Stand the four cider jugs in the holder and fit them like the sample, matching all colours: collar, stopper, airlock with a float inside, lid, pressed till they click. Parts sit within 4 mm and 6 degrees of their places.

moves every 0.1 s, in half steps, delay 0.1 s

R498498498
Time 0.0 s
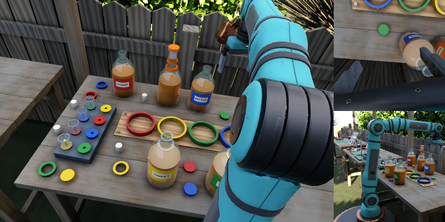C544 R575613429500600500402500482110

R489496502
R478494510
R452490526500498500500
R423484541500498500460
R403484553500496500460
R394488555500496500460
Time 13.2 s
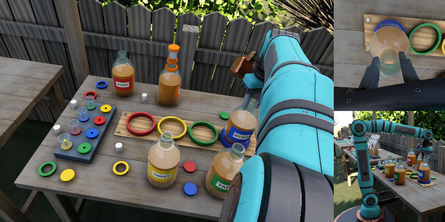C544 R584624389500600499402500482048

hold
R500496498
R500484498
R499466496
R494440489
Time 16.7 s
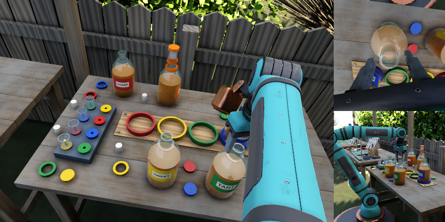C544 R560622340500600499402499480056

R500520498
hold
hold
R502500500500500500469
hold
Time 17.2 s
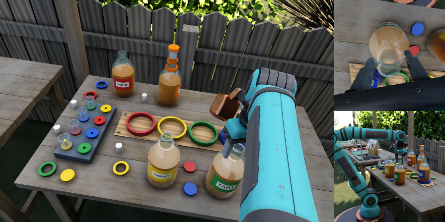C544 R560626340499600500402499479056

hold
hold
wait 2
R500488500
R500476502
R498460512
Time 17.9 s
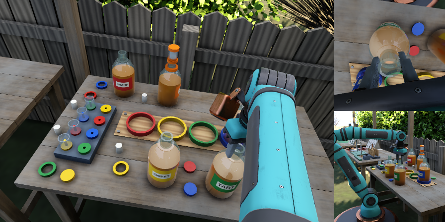C544 R560626340500600500402500479035

R497446528500500500500
R492438551
R490432575
R484442605
R482456627502498500500
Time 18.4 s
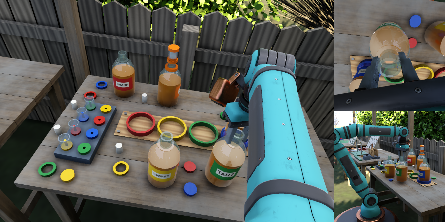C544 R558616351500600499402500479035

R479474643
R478484650
R476488648500498500500
R478492640
R479496622500498500500
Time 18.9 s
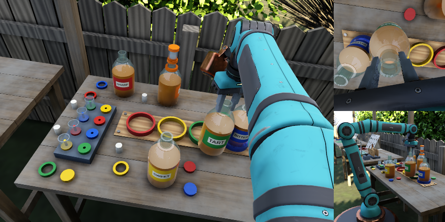C544 R554614379500600500403500478035

R484498599
R489500571
R493500546
R496496524
hold
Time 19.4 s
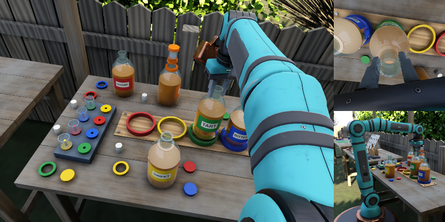C544 R552616394500600500403500477035

hold
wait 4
R499490496
hold
hold
R498496498
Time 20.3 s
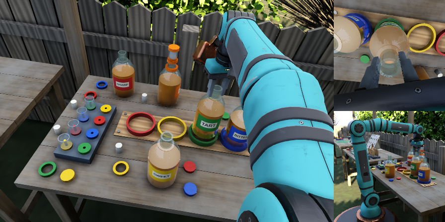C544 R552616394500600500403500477035

R500504498
R500510498
R500512498
R498518498
R498524498
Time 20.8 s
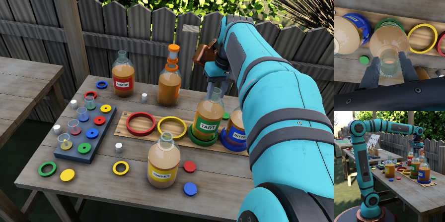C544 R552620394500600500403500477035

R498524498
R500518498
R500506498
hold
hold
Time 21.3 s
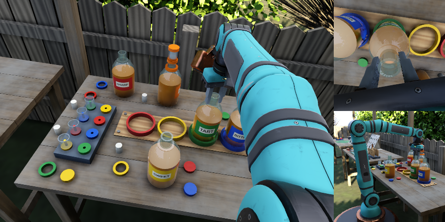C544 R552624394500600500403500477035

hold
R500490498
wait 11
R500498498500500500513
hold
hold
hold
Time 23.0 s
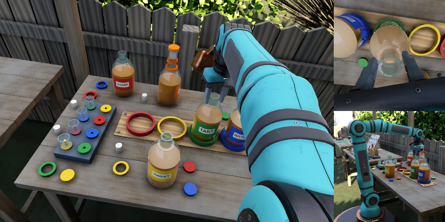C544 R552624394500600500403500477048

R498500498
R498490498
R498478498
R495454495
R492432488
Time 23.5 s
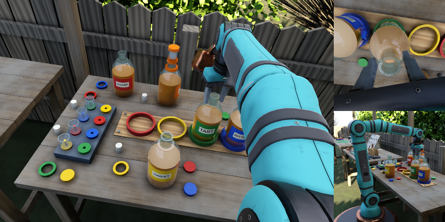C544 R552623394500600500403500477048

R477422473
R462426454
R440448430
R423470410500500500508
R411488398
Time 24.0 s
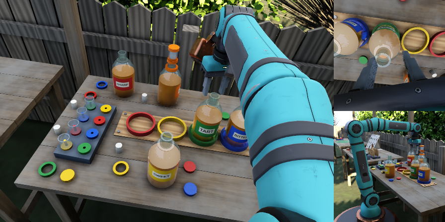C544 R547611389500600500403500477048

R405498391
R403502388500502500500
R403504388
R403504388
R405504391
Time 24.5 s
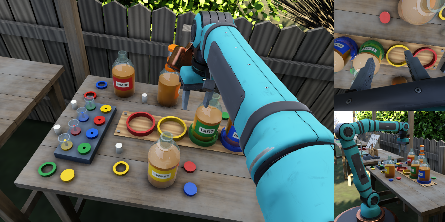C544 R527610366501600500403501478056

R413510398
R425514411
R443518434
R461518456500502502500
R478514476
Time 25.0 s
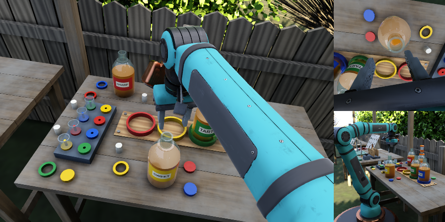C544 R512612349501600500402501478056

hold
hold
hold
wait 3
R500500500
hold
